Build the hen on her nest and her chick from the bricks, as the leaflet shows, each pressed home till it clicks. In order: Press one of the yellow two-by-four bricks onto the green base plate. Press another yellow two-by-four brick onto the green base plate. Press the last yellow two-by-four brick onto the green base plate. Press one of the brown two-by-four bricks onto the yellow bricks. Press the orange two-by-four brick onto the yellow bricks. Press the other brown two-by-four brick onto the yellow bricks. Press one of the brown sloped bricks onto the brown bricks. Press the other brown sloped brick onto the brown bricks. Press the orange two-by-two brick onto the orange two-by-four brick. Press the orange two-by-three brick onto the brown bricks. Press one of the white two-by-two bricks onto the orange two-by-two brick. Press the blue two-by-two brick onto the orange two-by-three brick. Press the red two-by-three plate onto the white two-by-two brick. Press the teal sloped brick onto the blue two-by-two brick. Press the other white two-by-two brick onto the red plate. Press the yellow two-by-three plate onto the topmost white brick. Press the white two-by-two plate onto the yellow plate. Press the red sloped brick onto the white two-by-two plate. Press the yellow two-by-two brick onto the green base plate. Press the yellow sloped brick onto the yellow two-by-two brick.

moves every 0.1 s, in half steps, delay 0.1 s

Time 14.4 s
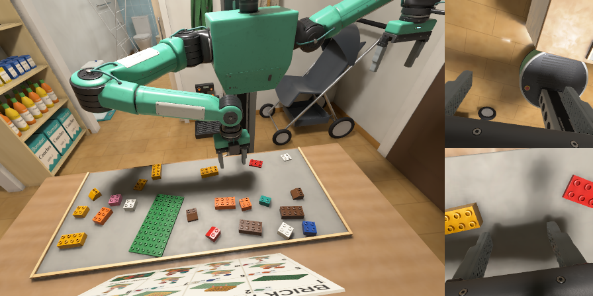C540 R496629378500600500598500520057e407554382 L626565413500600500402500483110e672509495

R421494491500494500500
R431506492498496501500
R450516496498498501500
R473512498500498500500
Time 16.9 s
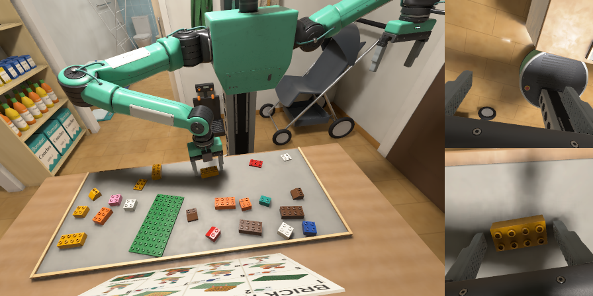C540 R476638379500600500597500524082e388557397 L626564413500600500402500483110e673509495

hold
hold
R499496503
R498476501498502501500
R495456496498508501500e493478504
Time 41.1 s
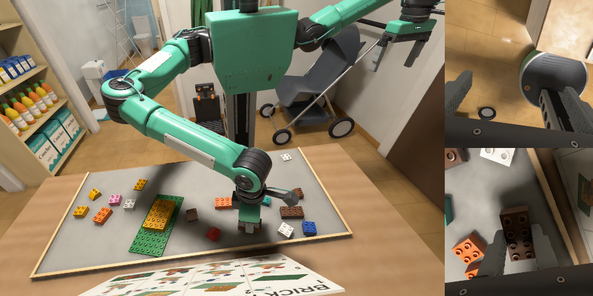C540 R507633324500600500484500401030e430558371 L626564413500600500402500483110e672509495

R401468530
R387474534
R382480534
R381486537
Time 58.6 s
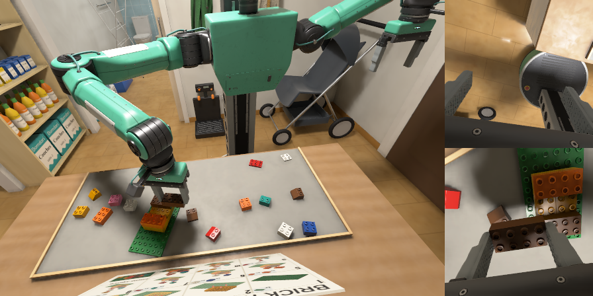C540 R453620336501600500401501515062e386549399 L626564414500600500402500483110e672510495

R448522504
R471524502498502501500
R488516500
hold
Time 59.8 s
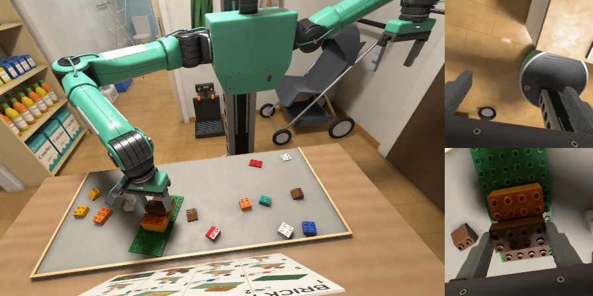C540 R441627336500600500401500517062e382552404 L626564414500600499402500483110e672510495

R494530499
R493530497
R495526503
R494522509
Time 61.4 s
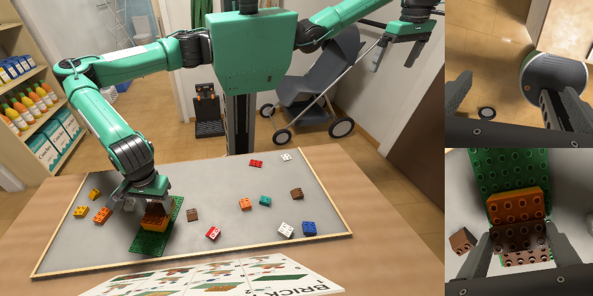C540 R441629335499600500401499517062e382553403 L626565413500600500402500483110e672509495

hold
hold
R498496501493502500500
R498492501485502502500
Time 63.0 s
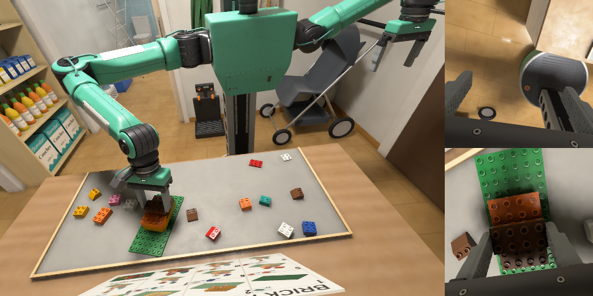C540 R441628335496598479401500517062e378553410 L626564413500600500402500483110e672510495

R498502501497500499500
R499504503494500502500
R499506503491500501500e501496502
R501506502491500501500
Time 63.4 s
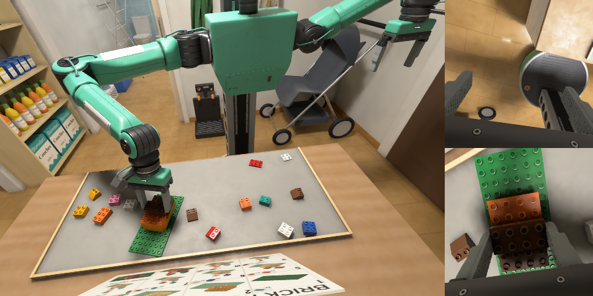C540 R441629335496597476401500517062e377554410 L626564413500600500402500483110e672510495

R501508502493500500500
R500510504494500502500
R499508503
R499504503
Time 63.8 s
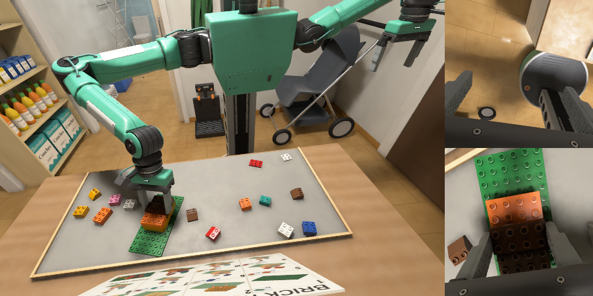C540 R441631335495596471402500517062e377553411 L626564413500600500402500483110e672509495

hold
hold
R501502502
R501504502
R498504501
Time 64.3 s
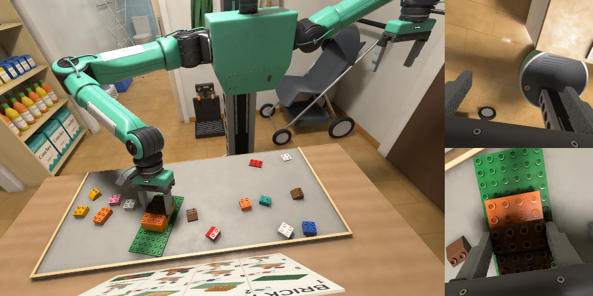C540 R441631335495596471402500517062e377554411 L626564413500600500402500483110e672509495

R497502502
R498500501
R501500502
R501502502
R499504503
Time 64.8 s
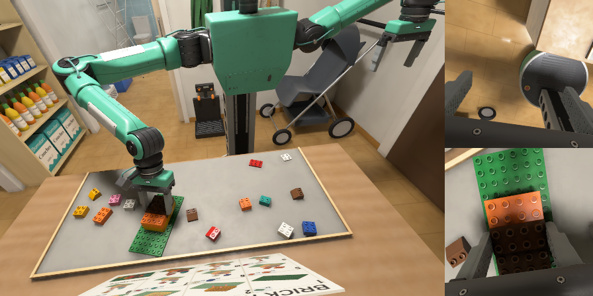C540 R441632335495596471402500517062e377554411 L626564413500600500402500483110e672509495

R498516501
R498526501
R498528501
hold
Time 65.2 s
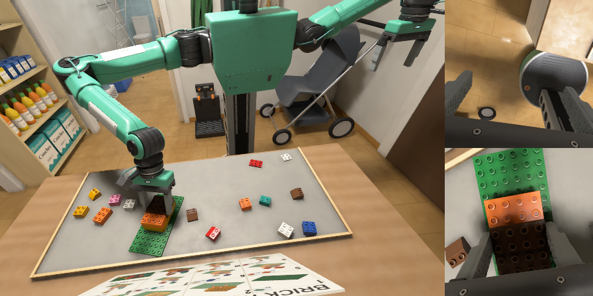C540 R441632335495595470402500517062e377554411 L626564414500600499402500483110e672509495

hold
R498528501503500498500
R498530501
R498532501503500498500
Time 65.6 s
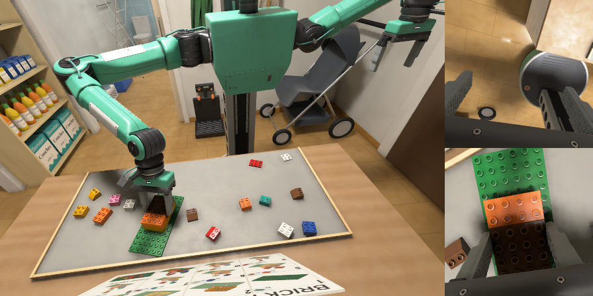C540 R441633335494595471402499517062e377554410 L626564414500600499402500483110e672509495

hold
hold
R499516503
R499504503503500498512
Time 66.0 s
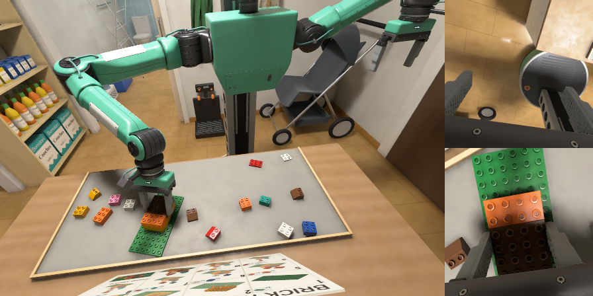C540 R441633335494596471402499517062e378555410 L626564414500600499402500483110e672509495

R499500503
hold
hold
R500492504
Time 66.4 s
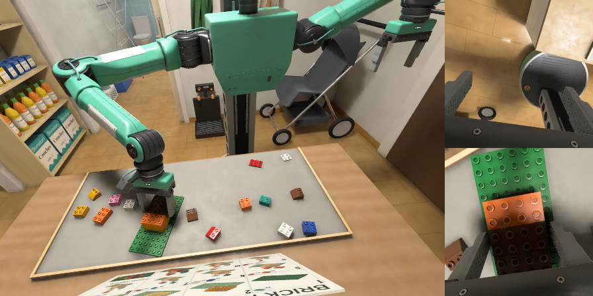C540 R441633335495596473402500517074e377555410 L626564413500600500402500483110e672509495

R501478502
R503460501502498499476
R520448502506490498500
R542448502513480499500
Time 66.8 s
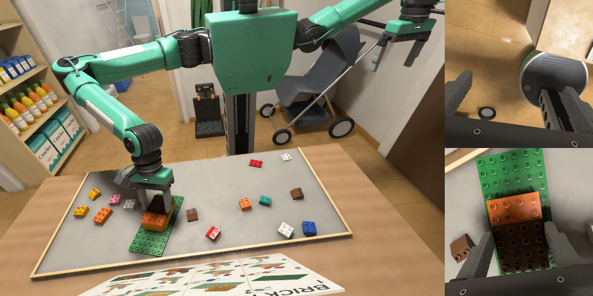C540 R441629335495596473401500517062e377554411 L626564413500600500402500483110e672509495

R569466501523468499500e541482446
R587490499528460499500e562484425
R587512499527460502500
R569524501523468502500
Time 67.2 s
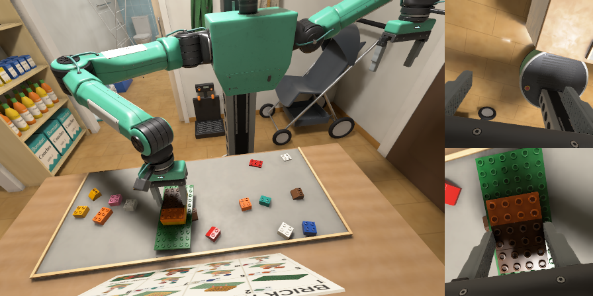C540 R456623335501599490400500492059e384550401 L626564413500600500402500483110e672510495

R543532504515478502500
R523542507510488501500
R511544507504494500500
hold
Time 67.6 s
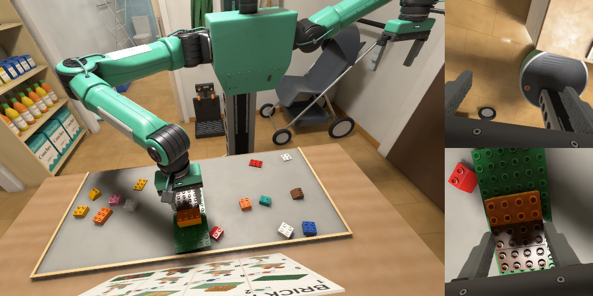C540 R464624335500600499402499478060e394550392 L626564414500600499402500483110e672510495

hold
hold
hold
R499520506
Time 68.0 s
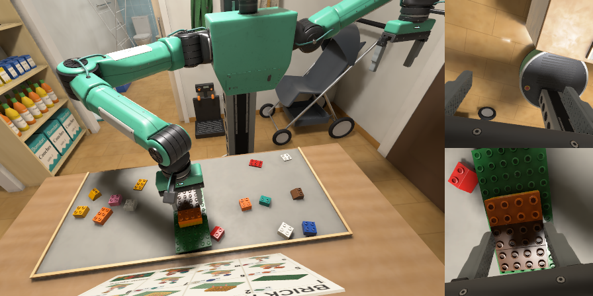C540 R464624335500600499403499478060e394551391 L626564414500600499402500483110e672509495

R498502504502500499518
R498498504
hold
hold
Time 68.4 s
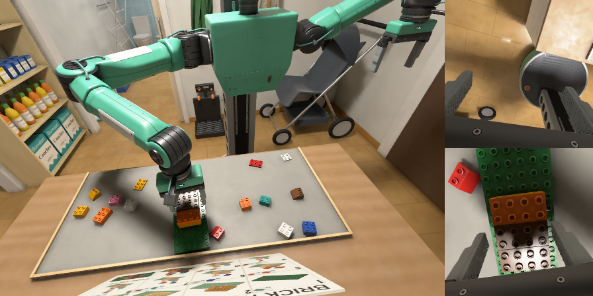C540 R465625334500600500403500477078e394551392 L626565413500600500402500482110e672510495

hold
R498498501500500500500
hold
hold
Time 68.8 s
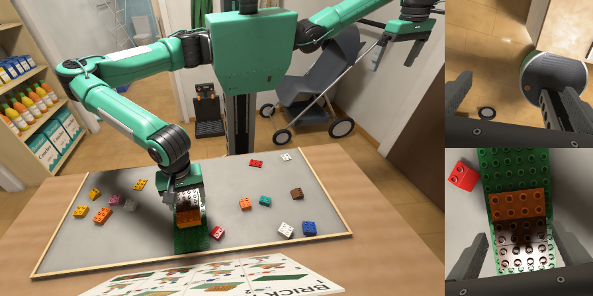C540 R464624335500600500403500477078e394551392 L626564414500600499402500483110e672510495

hold
R498508501500506500500
R496516500500512500472
R496514500500510500500
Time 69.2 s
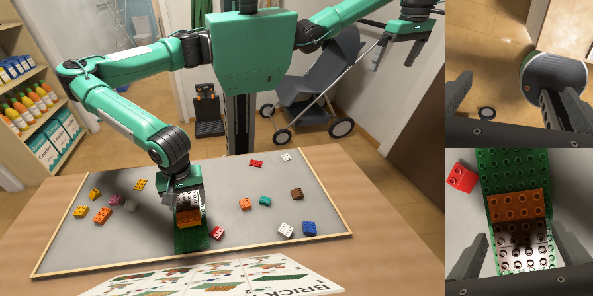C540 R464625335500600500402500480078e394551392 L626564414500600500402500483110e672510495

hold
hold
R498500504497500499500
R497496507492500498500
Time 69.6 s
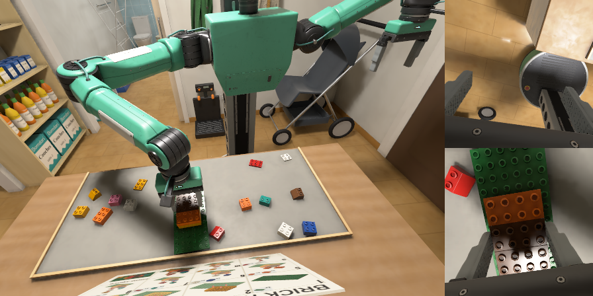C540 R464626334500600500401500483062e394551392 L626564414500600500402500483110e672510495

R496488512485500498500
R492482517479502497500
R487482517476506496500
R471484518479512497500e464494540
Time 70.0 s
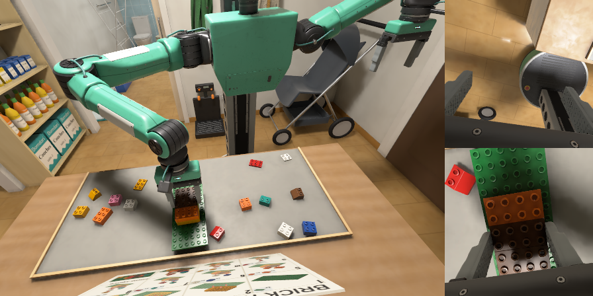C540 R463624337502599488401500484062e389551396 L626564413500600500402500483110e672510495

R456486516485516498500e463496542
R439494515492524498500e464502544
R429504512497528499500e469506541
R432514508500528500500e475506535
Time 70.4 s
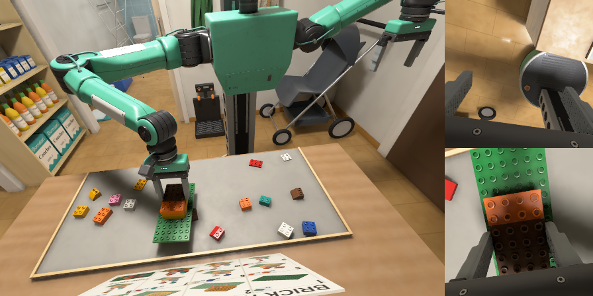C540 R453622340501598478400500499062e381551406 L626564413500600500402500483110e672509495

R439520505500524500500
R454528503500518500500
R471534502501512502500
R487530501
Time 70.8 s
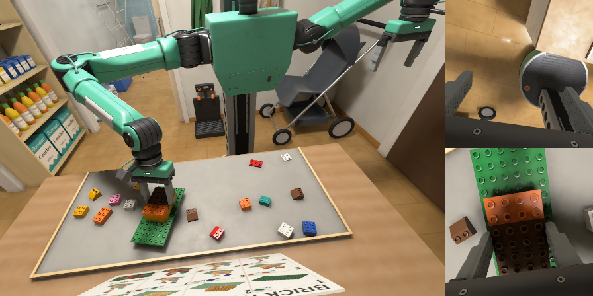C540 R441628340497598478401500514062e376552412 L626564413500600500402500483110e672510495

R495524503
R499512503
hold
hold
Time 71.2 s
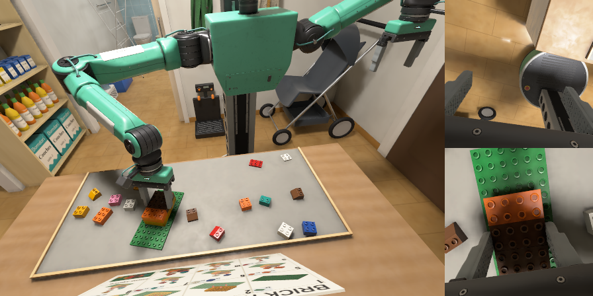C540 R440632340496598479401500516062e376554412 L626564413500600500402500483110e672510495

hold
hold
R499500503499500498512
hold
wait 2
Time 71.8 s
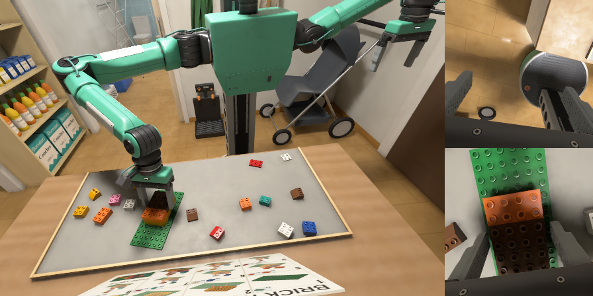C540 R440632340497598479401500516074e376554413 L626564413500600500402500483110e672510495

R501494502
R501478502
R504460500
R524452497506490501500
R548454493512478500476
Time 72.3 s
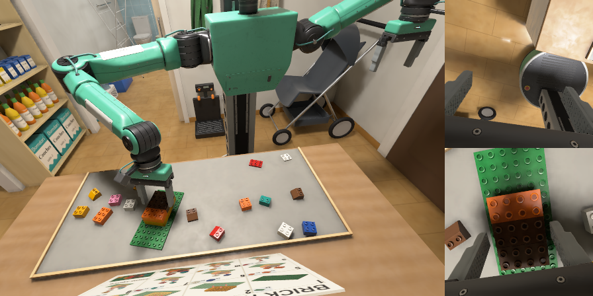C540 R440628340497598478401500516074e375553413 L626564413500600500402500483110e672510495

R574474486519468500500e550484433
R587494485523462499500e566488418
R583512485522462501500e568492424
R566524489517468501500e559502439
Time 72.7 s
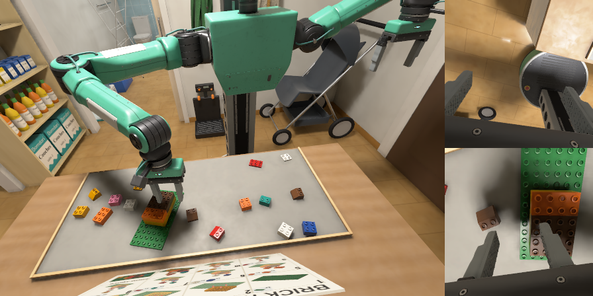C540 R454622337500600491400500494050e384550401 L626564413500600500402500483110e672509495

R543528494510480501500
R525528498506490501500
R508522502
R503506501500498500500
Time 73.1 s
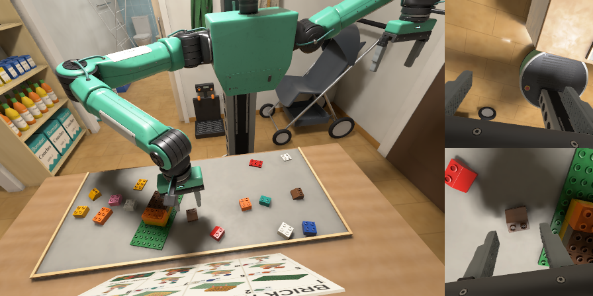C540 R465628336500600500402500478050e394551392 L626564413500600500402500483110e672510495

hold
hold
R498510501
R498524501500498500500
